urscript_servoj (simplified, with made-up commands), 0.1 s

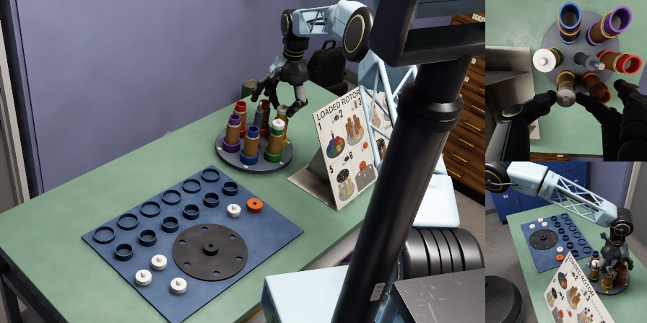R joints 11 65 13 53 -13 63 -31, 951 -77 1023, -1 1 -100, 85 52 0, 30, tips 0 -28 175, 30 95 176, 0 25 177, -30 94 177. Torso joints 666. Camera -465 525 2007, 74 -26 -62, -25 -96 10
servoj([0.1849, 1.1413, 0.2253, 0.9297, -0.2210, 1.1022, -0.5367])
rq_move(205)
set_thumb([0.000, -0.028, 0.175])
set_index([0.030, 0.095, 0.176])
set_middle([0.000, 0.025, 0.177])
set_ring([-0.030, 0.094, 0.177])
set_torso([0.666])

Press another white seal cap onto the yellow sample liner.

servoj([0.1857, 1.1394, 0.2253, 0.9296, -0.2207, 1.1061, -0.5373])
rq_move(230)
set_thumb([0.000, -0.002, 0.166])
set_index([0.030, 0.094, 0.176])
set_middle([0.000, -0.012, 0.160])
set_ring([-0.030, 0.094, 0.176])
